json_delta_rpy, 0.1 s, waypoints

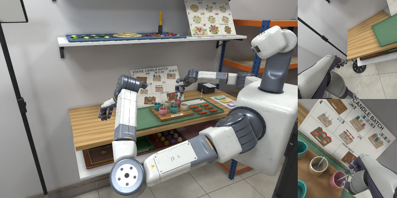R 699 -394 104, 7 -3 -100, 94 -34 7, 10, tips 16 29 124, 16 65 126, 6 44 74, -10 40 65, -22 39 59. L 539 317 236, 0 0 -100, -100 0 0, 96, tips 15 12 123, 21 -106 124, 4 -106 125, -12 -107 122, -28 -104 102. Base. Camera -95 791 675, 63 -68 -39, -73 -68 2

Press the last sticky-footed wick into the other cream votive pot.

{"right": {"position": {"x": 0.1, "y": 0.0, "z": 0.2}, "thumb": {"thumb_x": 0.0, "thumb_y": -0.9, "thumb_z": 0.1}, "index": {"index_x": -0.2, "index_y": 0.3, "index_z": 0.0}, "middle": {"middle_x": 0.0, "middle_y": 0.0, "middle_z": 0.5}, "ring": {"ring_x": 0.0, "ring_y": -0.1, "ring_z": 0.6}, "little": {"little_x": 0.3, "little_y": 0.0, "little_z": 0.2}}, "base": {"forward": 0.3, "left": 0.6, "turn_left": 0.0}}
